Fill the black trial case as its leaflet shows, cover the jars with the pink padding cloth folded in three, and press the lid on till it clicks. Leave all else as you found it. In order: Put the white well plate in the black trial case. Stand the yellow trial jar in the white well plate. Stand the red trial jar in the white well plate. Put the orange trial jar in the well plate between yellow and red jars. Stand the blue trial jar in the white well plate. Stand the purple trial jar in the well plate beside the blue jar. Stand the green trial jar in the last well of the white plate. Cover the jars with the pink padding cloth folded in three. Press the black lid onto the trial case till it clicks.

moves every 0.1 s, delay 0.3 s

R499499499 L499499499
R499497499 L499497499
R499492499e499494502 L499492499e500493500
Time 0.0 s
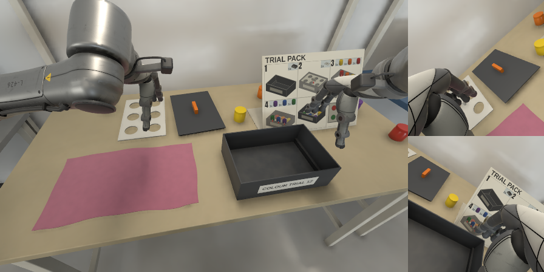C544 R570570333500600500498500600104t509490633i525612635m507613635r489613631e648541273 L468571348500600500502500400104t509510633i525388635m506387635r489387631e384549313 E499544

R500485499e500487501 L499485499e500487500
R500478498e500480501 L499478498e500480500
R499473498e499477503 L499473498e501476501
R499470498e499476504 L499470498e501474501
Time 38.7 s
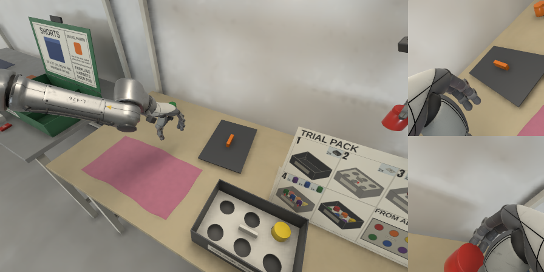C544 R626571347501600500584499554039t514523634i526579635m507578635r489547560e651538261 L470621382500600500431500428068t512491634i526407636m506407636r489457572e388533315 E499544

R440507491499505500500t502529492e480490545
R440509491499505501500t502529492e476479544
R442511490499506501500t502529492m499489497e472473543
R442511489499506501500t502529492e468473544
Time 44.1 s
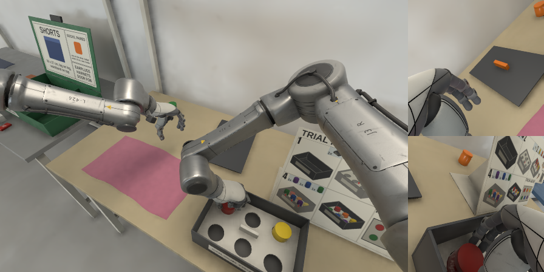C544 R522648323500600500599500511043t514521634i527581636m507579636r489547560e561550334 L470621382500600500431500428068t512491634i526407636m506407636r489457572e388532314 E499544

R501467501t499492501i499508500m500509500r500498505
R504469514500502500500t499491500i499510500m500510500r500497507
R509477534500505500500t499493500m500508500r500497507
R514487548500506500500i500503500r500499506
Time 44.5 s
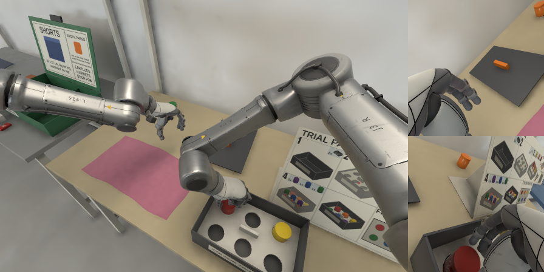C544 R522641323500600500599500511051t513517634i526585636m507583636r489546561e563543334 L470621382500600500431500428068t512491634i526407636m506407636r489457572e388532314 E499544

R517494553500506500500
R520498553501507500500e514496498
R522500551501507500500r500500501
R525501549501508500500
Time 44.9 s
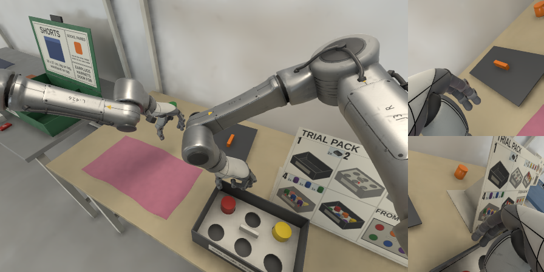C544 R525633338500600500600500505068t512509634i526593636m507593636r489543570e570538333 L470621382500600500431500428068t512491634i526407636m506407636r489457572e388532314 E499544

R529502547501508500500
R534503546501508500500
R537504543501507500500
R541505538501508500500
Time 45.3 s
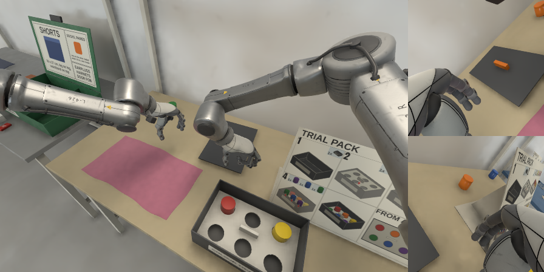C544 R534633359500600499600500494068t512509634i526593636m507593636r489543571e575538333 L470621381500600500431500428068t512491634i526407636m506407636r489457572e388533314 E499544

R545506533502508500500
R550506527502508500500
R553507521501508500500
R555507516501508500500
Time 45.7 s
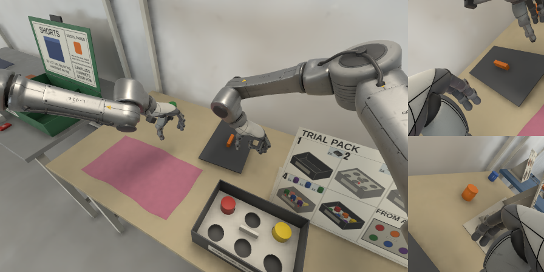C544 R549635376500600499598500482068t512509634i526593636m507593636r489543571e580542331 L470621381500600500431500428068t512491634i526407636m506407636r489457572e388532314 E499544

R555507510501508500500
R556506505501508500500
R557506499501508499500
R556506495501507499500
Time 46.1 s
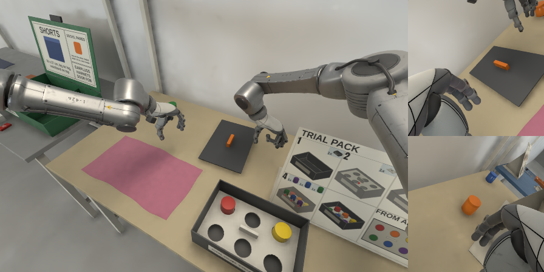C544 R571638385499600499596500471068t512509634i526593636m507593636r489543571e589545329 L470621381500600500431500428068t512491634i526407636m506407636r489457572e388532314 E499544

R556506492501507500500
R554505489500507500500
R552505486500506500500
R545504486500505499500
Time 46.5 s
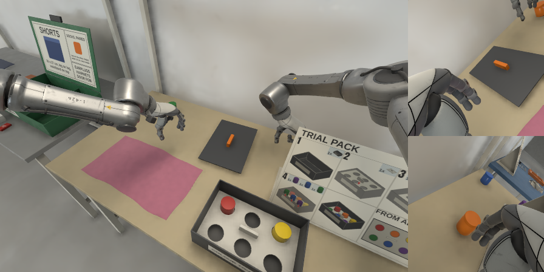C544 R594641384500600500592500461068t512509634i526593636m507593636r489543571e600547324 L470621381500600500431500428068t512491634i526407636m506407636r489457572e388532314 E499544

R537503487501504499500
R523502491501503500500
hold
hold
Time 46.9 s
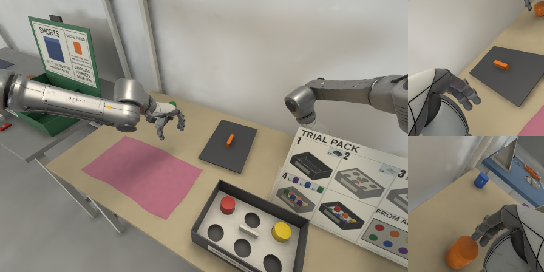C544 R614643380500600500588500453068t512509634i526593636m507593636r489543571e610548319 L470621381500600500431500428068t512491634i526407636m506407636r489457572e387533314 E499544

R499498499
hold
hold
hold
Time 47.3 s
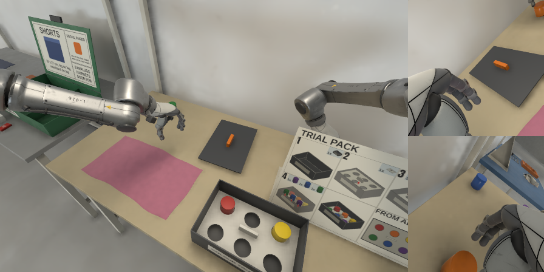C544 R618644378499600501588501452068t512509634i526593636m507593636r489543571e611548318 L470621381500600500431500428068t512491634i526407636m506407636r489457572e388532314 E499544

R498498498
R498498498
hold
hold
R500507499499500499500t500502500i500499500m500498500
